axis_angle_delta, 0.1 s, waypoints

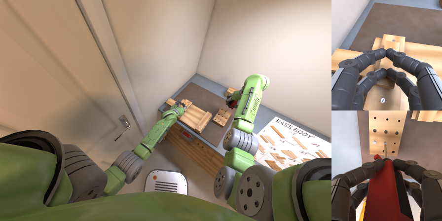R 604 -409 180, 24 -9 -97, 44 90 3, 10, tips 20 -10 143, 18 16 145, -18 25 146, -18 -21 145. L 609 -67 102, 77 -34 -54, -41 -91 0, 0, tips 18 5 147, 18 -8 147, -18 -6 147, -18 6 147. Base. Camera 105 5 793, 55 5 -84, 10 -100 0

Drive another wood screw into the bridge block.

right position: 0.0 0.0 -0.8; rotation: 1.00 -0.07 0.03 0.5; gripper: 0.0; thumb: -0.3 2.3 -1.3; index: 0.1 -4.1 -2.8; middle: 0.1 -4.4 -2.4; ring: 0.1 4.3 -2.5
left position: 0.0 0.0 -0.7; rotation: 0.15 0.99 -0.02 0.4; thumb: 0.0 -0.3 -0.1; index: 0.0 0.5 -0.2; middle: 0.0 0.6 -0.3; ring: 0.0 -0.7 -0.3
base: 0.0 0.0 0.1
